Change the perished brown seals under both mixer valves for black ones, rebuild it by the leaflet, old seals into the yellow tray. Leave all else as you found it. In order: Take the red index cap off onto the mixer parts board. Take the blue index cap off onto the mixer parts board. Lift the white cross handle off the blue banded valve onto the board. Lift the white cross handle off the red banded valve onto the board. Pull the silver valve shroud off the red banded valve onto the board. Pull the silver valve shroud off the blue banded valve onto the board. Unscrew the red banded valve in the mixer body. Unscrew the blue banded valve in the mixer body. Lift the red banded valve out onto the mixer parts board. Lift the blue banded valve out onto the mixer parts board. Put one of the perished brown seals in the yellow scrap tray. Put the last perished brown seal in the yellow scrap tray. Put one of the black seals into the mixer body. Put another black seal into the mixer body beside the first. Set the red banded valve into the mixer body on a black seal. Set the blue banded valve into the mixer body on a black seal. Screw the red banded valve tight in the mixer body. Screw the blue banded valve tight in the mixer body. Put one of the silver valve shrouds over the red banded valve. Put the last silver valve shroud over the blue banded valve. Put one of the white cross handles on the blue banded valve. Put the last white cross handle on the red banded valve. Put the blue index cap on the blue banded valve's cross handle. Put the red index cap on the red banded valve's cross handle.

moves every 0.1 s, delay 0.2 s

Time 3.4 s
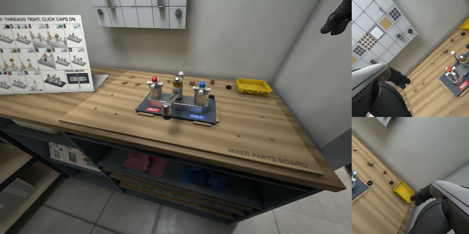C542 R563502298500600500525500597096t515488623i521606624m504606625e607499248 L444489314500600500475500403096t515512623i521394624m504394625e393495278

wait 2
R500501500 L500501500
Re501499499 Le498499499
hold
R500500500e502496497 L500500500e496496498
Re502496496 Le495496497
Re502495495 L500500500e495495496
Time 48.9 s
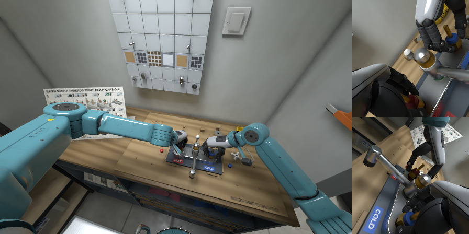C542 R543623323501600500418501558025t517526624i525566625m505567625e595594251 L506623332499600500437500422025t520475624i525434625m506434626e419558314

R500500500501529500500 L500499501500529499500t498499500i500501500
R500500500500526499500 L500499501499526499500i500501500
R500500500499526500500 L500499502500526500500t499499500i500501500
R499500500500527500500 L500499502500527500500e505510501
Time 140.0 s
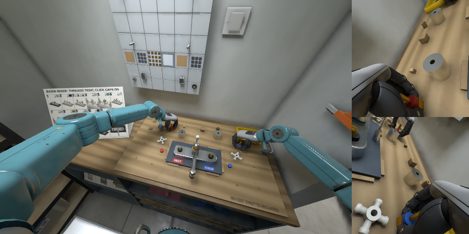C542 R586635342500600500443500582017t516529624i524562625m506562625e611578254 L494635375500600500420500440017t515471624i523438625m506438625e426567313

hold
hold
hold
R500495500 L501494500e499494502
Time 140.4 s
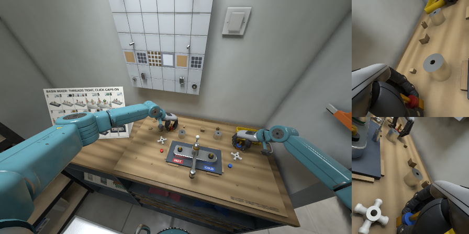C542 R586635342500600500443500582017t516529624i524561625m507562626e611578254 L494635375500600500420500440017t515471624i523438625m506438625e425567313

R500490500 L500489500e497491503
R500485500 L500486500
R498484499500498500500e506491500 L500485498
R486485494500491500500t500517495i499494498m499490496 L504483487500494500500
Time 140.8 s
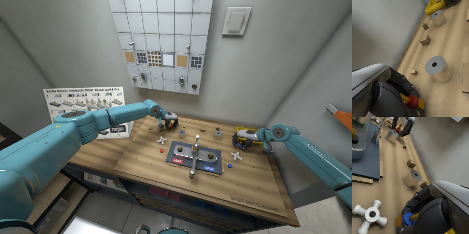C542 R586633342500600500443500582017t516529624i524561625m507562626e611577253 L494632375500600500420500440017t515471624i523438625m506438625e425565313

R474486489500484500500t500518494i499493497m499489495 L507482475499487500500
R468486486500481500500t500519494 L509483468499483500500
R467486486500481500500 L509484467500482500500
R467487486500481500500 L510486467500482500500
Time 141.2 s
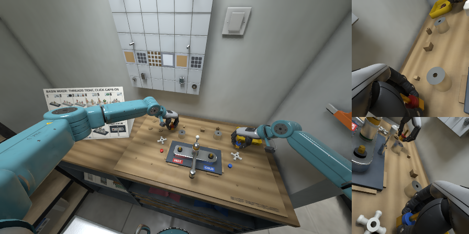C542 R580626340500600500433500575017t516529624i524561625m506562626e613574254 L496625369500600500426500433017t515471624i523438625m506438625e420561313

R467487486500480500500 L510487467500483500500
R467486486500480500500 L510488467500483499500
R466486485499480500500 L510488468500482499500t503481494m500506498
R467486485499481500500 L510488468499482500500
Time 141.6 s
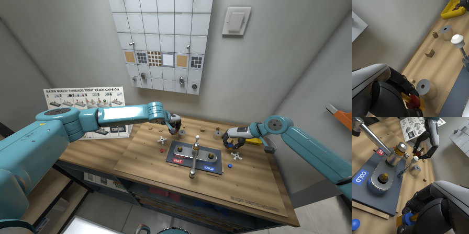C542 R568621334500600500417500556017t516530624i524561624m506562625e611574256 L499620357500600500443500418016t514470624i523438625m506440624e417562312

R467487486500481501500 L509488467499483500500i498512496m500503499e518504504
R467489486500480501500 L509492467500483500500e521505504
R469492487500481500500 L509497470500484501500e523507503
R480505491499488500500 L506508482499490501500t505483495i498514496m500501500e517509500
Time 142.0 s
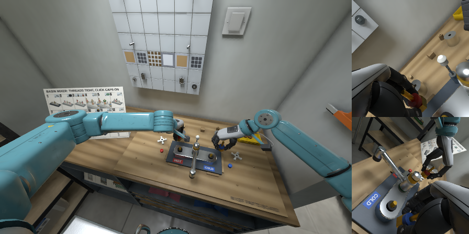C542 R552615327500600500403500526017t515530624i524561624m506562625e608573261 L504614341501600500469500405014t513469623i524437625m506443623e422564313

R492517496499495500500 L503516493e506509498
R498515500 L500513499
R499506501 L500504500
hold
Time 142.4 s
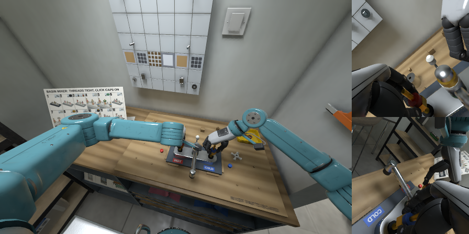C542 R543617323500600500400500507017t515530624i524561624m506562625e603574265 L506617333500600500484500401013t513468623i524436626m506442624e428568313

Lt505485495i497516494
hold
L499500500501500498500
L497500500503500496500
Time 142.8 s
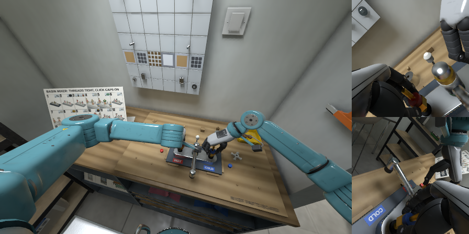C542 R543618324500600500400500507017t515530624i524561624m506562625e603575265 L506618333500600500484500401013t514467623i525436626m506442624e428568313

L496501499503500495500
L496501499503500495500
L497501499503500495500
L497501500503500496500
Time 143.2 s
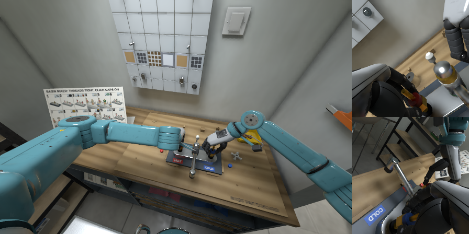C542 R543618324500600500400500507017t515530624i524561624m506562625e603575264 L505618333505600503484504401013t514468623i525436626m506443624e425569312

L498500499502500497500
hold
hold
Rt501519494i499494498m499488494
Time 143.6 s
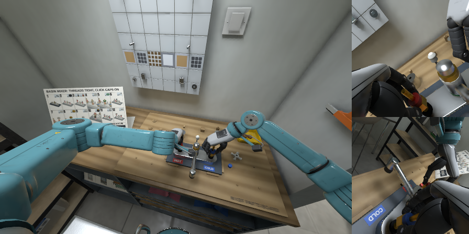C542 R543618324500600500400500507017t515530624i524561624m506562625e603575264 L504618333511599507484508402013t514468623i525436626m506443624e422570310

Lt506484494i497516494
R500500499 Lt506484495m500500501
L500500501
R500501499 L500502501
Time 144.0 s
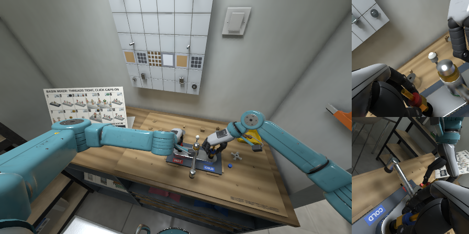C542 R543618324500600500400500507017t516530624i524561624m506562625e603575264 L504618333511599507484509402013t514468623i525436626m506443623e421570310

R500503500 L500503500
R500504500 L500504500
R499504500 L500504500
R500504500 L500504500
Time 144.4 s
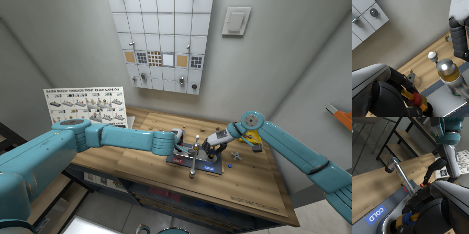C542 R543619323500600500400500507016t516530624i524561624m505561625e603575264 L504619333511599507484509402014t515468624i525437626m506443624e421571310

R500504500 L500504499
hold
hold
hold
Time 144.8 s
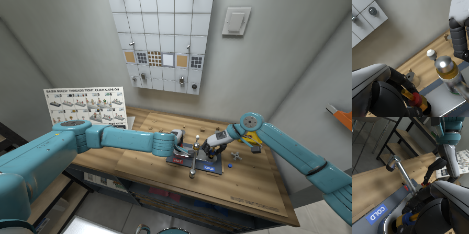C542 R543620323500600500400500507016t516530624i524561624m505561625e602576264 L504620333511599507484509402014t515468624i525437626m506443624e421572309

R500502500 L500502500
R500504500 L500504500
L500503500
Li496517494m501500500
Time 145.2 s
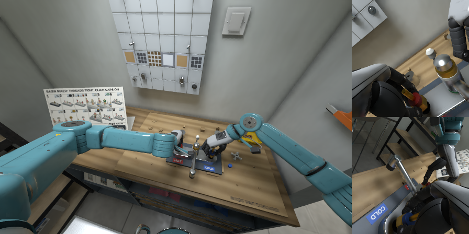C542 R543621323500600500400500507016t516530624i524561624m505561625e602576264 L504621333511599507484509402014t515468624i525436626m506443625e421572309

hold
hold
L500502500t503492498i499509497
Lt499500500i501500500m499500500
Lt500501500i501499500m499499500
